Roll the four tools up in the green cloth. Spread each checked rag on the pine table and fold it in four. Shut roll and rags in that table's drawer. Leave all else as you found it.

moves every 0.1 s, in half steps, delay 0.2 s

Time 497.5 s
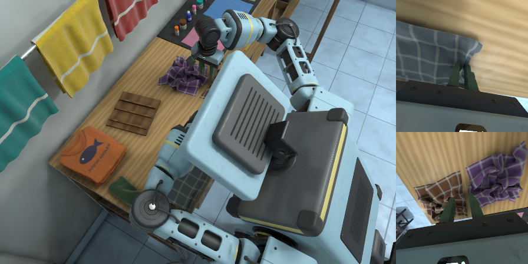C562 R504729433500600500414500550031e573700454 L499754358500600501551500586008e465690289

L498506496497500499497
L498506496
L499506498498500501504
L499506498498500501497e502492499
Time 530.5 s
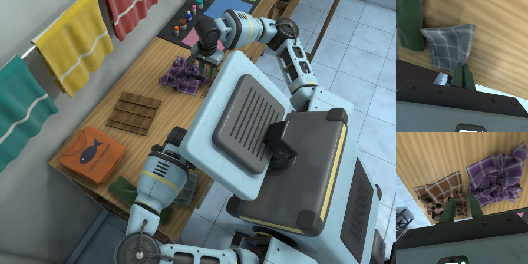C562 R504729433500600500414500550031e573700454 L482736331498600496540504592004e461684260

L458442449502506499500
L458446449502504499500
L462452454502504499500
L469464464502506499500
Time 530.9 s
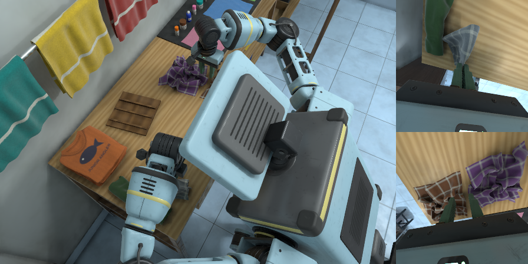C562 R504729433500600500414500550031e573700454 L474725321499600498543502590004e462682247

L480476476502506499500
L491488489
hold
hold
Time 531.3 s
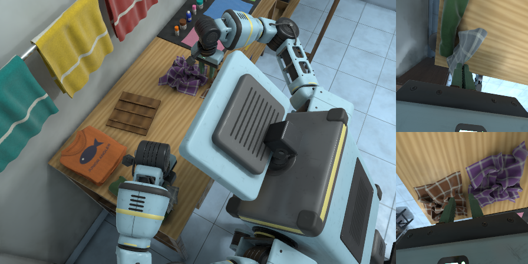C562 R504729433500600500414500550031e573700454 L469719316500600500546500589004e463683241

hold
hold
hold
hold
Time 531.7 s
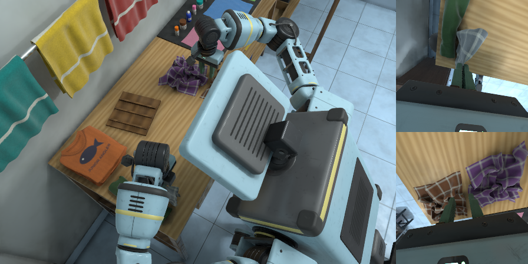C562 R504729433500600500414500550031e573700454 L469719316500600500546500589004e463683241

hold
hold
hold
hold
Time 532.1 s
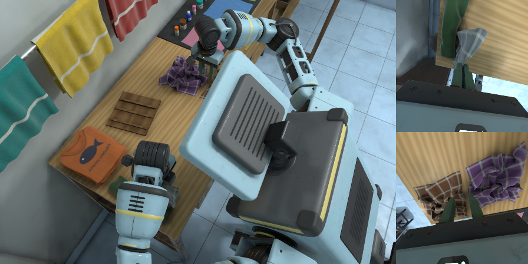C562 R504729433500600500414500550031e573700454 L469719316500600500546500589004e463683241

hold
hold
hold
hold
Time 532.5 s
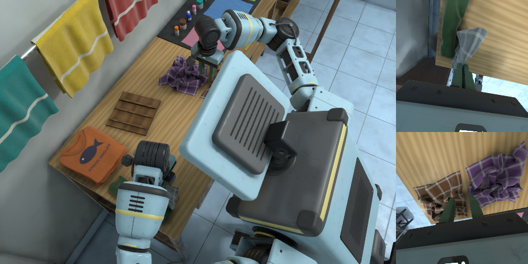C562 R504729433500600500414500550031e573700454 L469719316500600500546500589004e463683241

hold
hold
hold
hold
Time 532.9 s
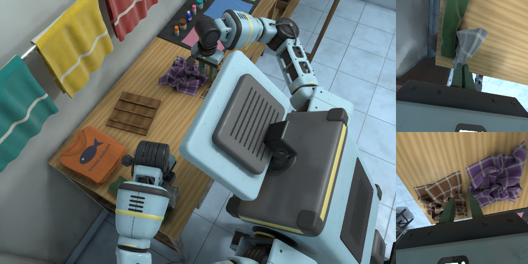C562 R504729433500600500414500550031e573700454 L469719316500600500546500589004e463683241

hold
L496500502502516499500
L494500505500532500500e498502505
L491500510500538500500e497502512
L488500518500538500500e495504518
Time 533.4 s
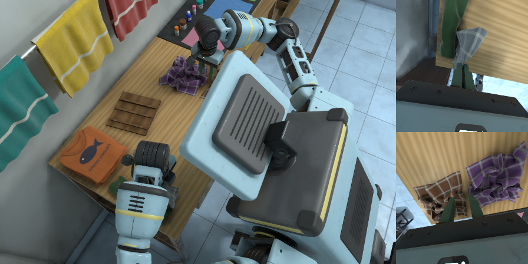C562 R504729433500600500414500550031e573700454 L468719316500600500553500585004e463683242

L484502523500538500500
L478500525500538500500
L475500528500538500500
L473500532500538500500
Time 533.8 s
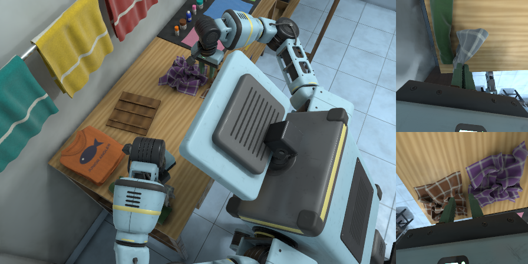C562 R504729433500600500414500550031e573700454 L465719321500600500578500563003e462684247

L472500535501538502500
L471502537501538502500
L469502538501536502500
L469500538500536500500
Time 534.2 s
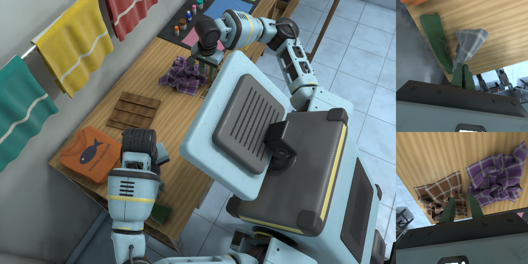C562 R504729433500600500414500550031e573700454 L459719327500600500591500541003e460686255

L470500535500538500500e501498537
L470502535501538502500
L472500535501538502500
L473500534500538500500
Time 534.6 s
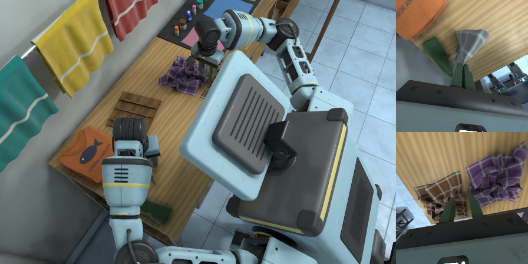C562 R504729433500600500414500550031e573700454 L452719335501600500599499514003e460687263

L474500531500538500500e506496532
L477502528501538502500e509486525
L481500522501538502500e508486523
L486498517500538500500e505494522
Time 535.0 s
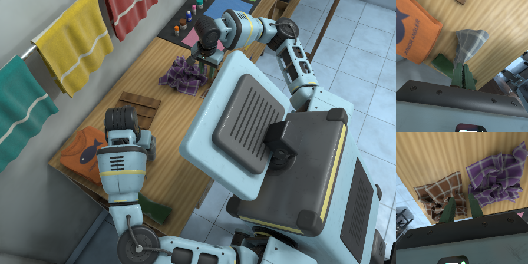C562 R504729433500600500414500550031e573701454 L446720342501600500599499485003e461686271

L489500514500538500500
L493500510501534502500
L497502503501520502500
L500500500500508500500
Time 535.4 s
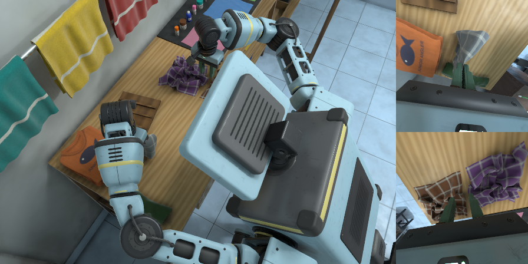C562 R504729433500600500414500550031e573700454 L443720346500600500591499458003e462686275

hold
hold
hold
hold
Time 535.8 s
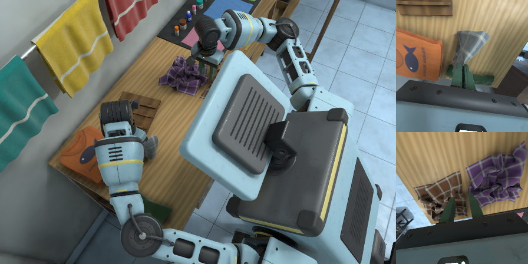C562 R504729433500600500414500550031e573700454 L443720346500600500588500452003e462686275

hold
hold
hold
L514512492500502500500
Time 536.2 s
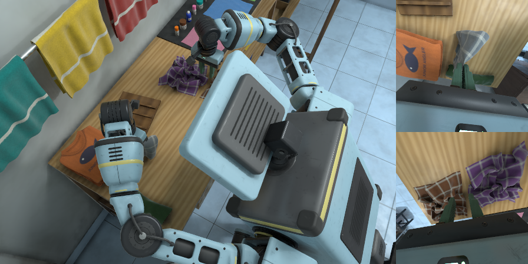C562 R504729433500600500414500550031e573700454 L443720346500600500588500452003e462686275

L528524483500504500500
L535530480503504501500
L539528480504502505500
L540528478502502505500
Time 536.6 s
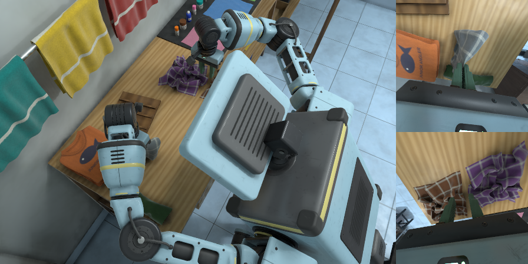C562 R504729433500600500414500550031e573700454 L448724343499600501587501450003e460688269

L540528478502502505500e496504462
L541530475504502505500
L545532473504500505500
L547538473502500505500
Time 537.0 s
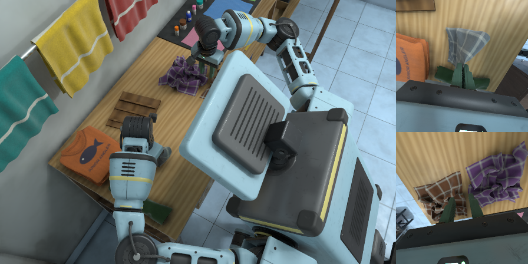C562 R504729433500600500414500550031e573701454 L457730338494600503586507449003e459690261

L545540473502500505500
L545538473502500505500
L545538473505500506500
L543538474505500506500
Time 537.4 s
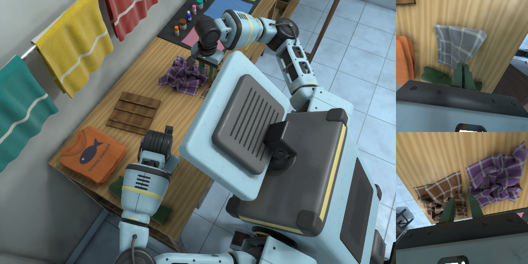C562 R504729433500600500414500550031e573701454 L468739332490599506586512450003e458694254

L540536476505500506500e500508480
L536534477503500507500e501502487
L531530482503502507500
L525526487502502505500
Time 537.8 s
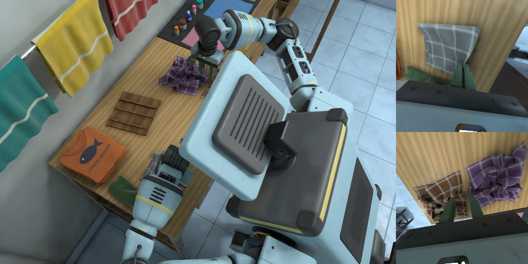C562 R504729433500600500414500550031e573700454 L477747327484598510585519450003e458696250

L519522489503500503500
L514516492503500503500
L508512494502500504500
L505506498
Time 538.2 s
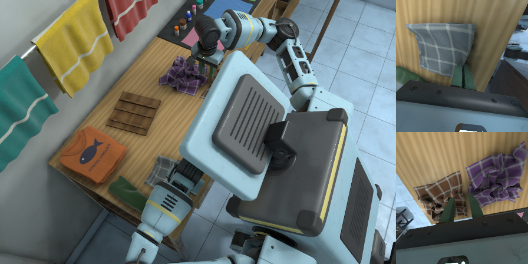C562 R504729433500600500414500550031e573700454 L481752324481597512584523450003e458698249

L502502499
hold
hold
L504502498500500500512
L509502496499500498525
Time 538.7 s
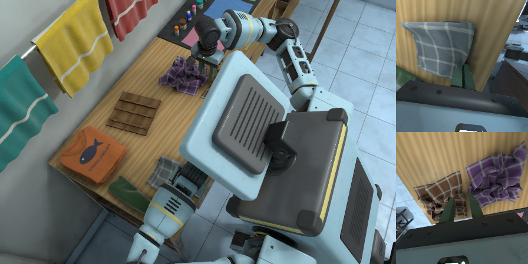C562 R504729433500600500414500550031e573700454 L482752324480597512584524451003e458698249

L512502492498500496500
L514500492496500495505
L514494492493500490500
L512484492492500486500
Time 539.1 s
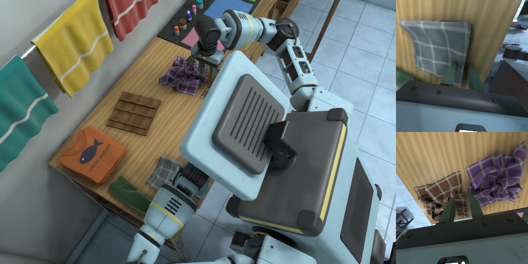C562 R504729433500600500414500550031e573700454 L484753323482598511584521450030e458698249

L510474493491500484500
L507468497491500484500
L497464503493500490500
L487462510497500493503
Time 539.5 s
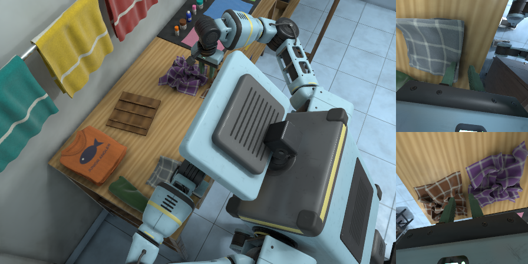C562 R504729433500600500414500550031e573700454 L486748321493600504586508449030e458697249

L476462520498500495500
L471464524496500495500e503478516
L474470520496500495500
L481480515498500495500
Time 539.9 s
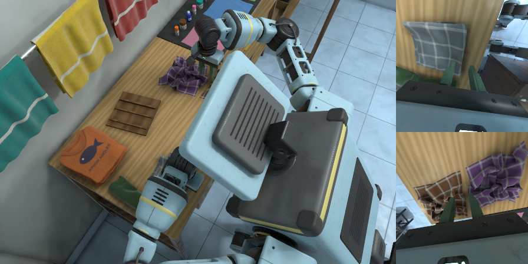C562 R504729433500600500414500550031e573700454 L482739325498600501586503449033e459693252

L491490509
hold
L500500500
hold
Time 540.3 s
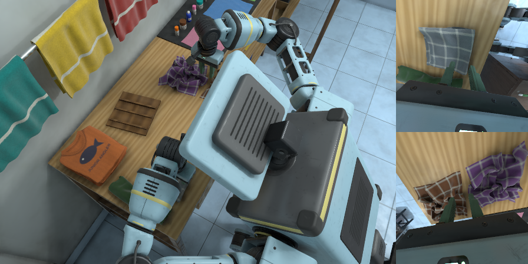C562 R504729433500600500414500550031e573700454 L479736327500600500586500449033e459692253

hold
R499500498 B500499500
R496500495 B500498499
R494500492 L500500500 B500497498
R491500489 B499495498
R489500485 B499494498
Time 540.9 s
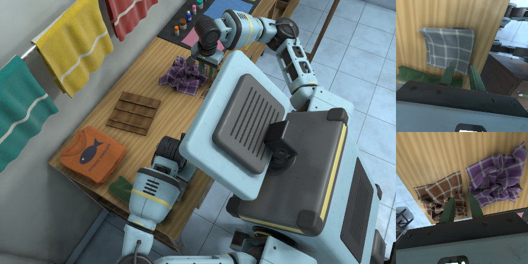C562 R504729433500600500414500550031e573700455 L479736328500600500586500449033e459692254

R489500485 B499492497
R485500481500498500500 B499491497
R484500479 B499490496
R482500475500498500500 B499489496
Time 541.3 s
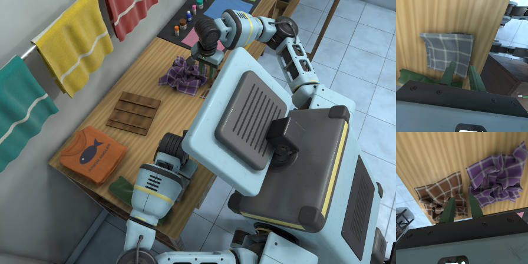C562 R504729433500600500414500551031e572700457 L481736332500600500586500448033e460692258

R479500474 B499488495
R478502471500498500500 B499487495
R477502469 B499487495
R476500467500498500500e471490490 B499486495
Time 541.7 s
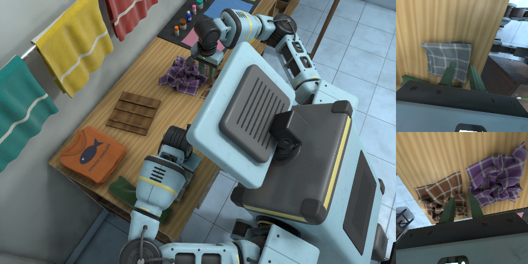C562 R504729433500600500414500551031e571699460 L484736337500600500585500447033e462692265

R475500466500496500500e470490488 B498485494
R475500468e467494487 B498484494
R474500466500498500500e467494483 B498484494
R472498462500498500500 B498484493
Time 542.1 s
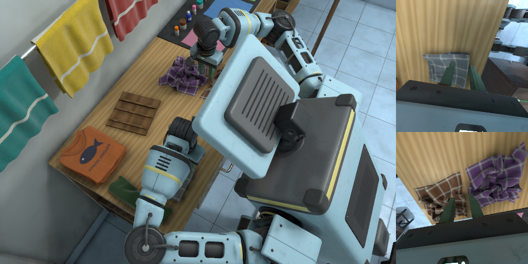C562 R503729433500600500414500551031e570698463 L488737345500600500584500446033e465692272

R472500462500498500500 B498483493
R473500464498496501500 B499483494
R473500465 B499484494
R472500463500498500500 B498484494
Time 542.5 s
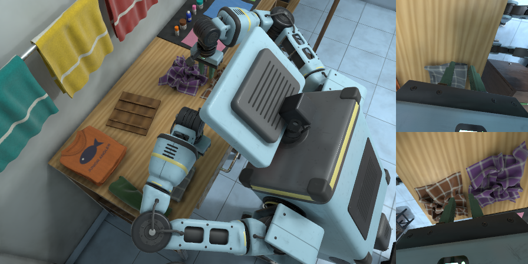C562 R504729433500600500414500550031e569697466 L493736353500600500583500444033e468692281

R473500462 B498484494
R477500465501498502500 B499485494
R477500469 B499485494
R475500470500496500500e472492481 B498486494
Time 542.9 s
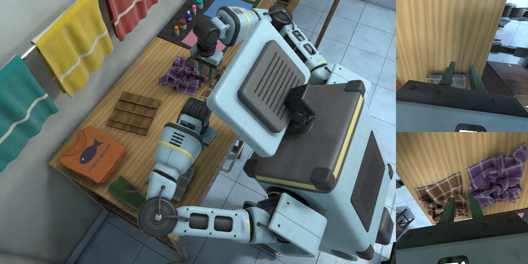C562 R503729432500600500414500551031e568696468 L497736360500600500582500443033e471692290

R477500471e475490480 B498487495
R481500470500498500500 B499488495
R481500474 B499488496
R481502479500498500500 B499489496
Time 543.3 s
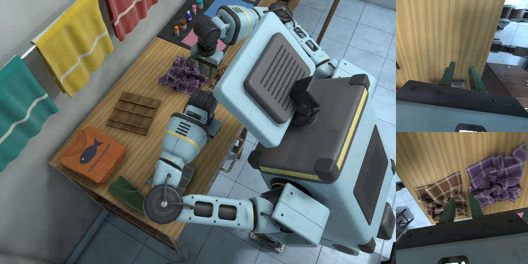C562 R504729432500600500414500551031e568695469 L501736368500600500581500441033e474692297

R486500480 B499491496
R487500482 B499492497
R488500484 B499493498
R490500487500498500500 B500495498
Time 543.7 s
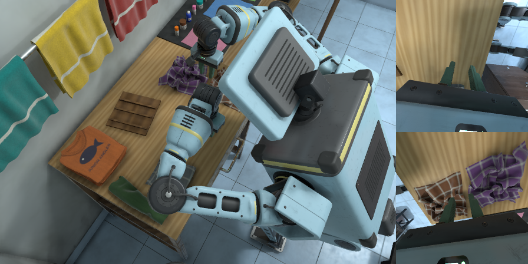C562 R504729433500600500414500551031e568695469 L504736373500600500580500440033e476692302

R493500492 B500496498
R494500494
R498500497 B500499500
hold
